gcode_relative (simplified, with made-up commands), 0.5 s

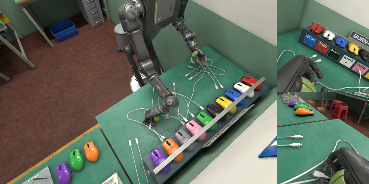R 521 -439 -1, 34 -36 -87, -73 -69 0, 3, tips 18 33 107, 20 57 109, 6 45 63, -10 42 56, -22 42 51. L 402 72 95, 50 -72 -47, -82 -57 0, 10, tips 17 -29 106, 17 -65 108, 6 -43 74, -10 -40 66, -21 -39 59. Base. Camera 688 -594 855, -42 25 -87, 59 81 -5

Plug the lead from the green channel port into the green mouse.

T1 G91 G1 X-1.3 Y13.4 Z25.9 A0.1 B-0.2 C2.5 S0.5
T2 G91 G1 X0.0 Y0.0 Z0.0 A0.0 B0.0 C0.0 S9.9
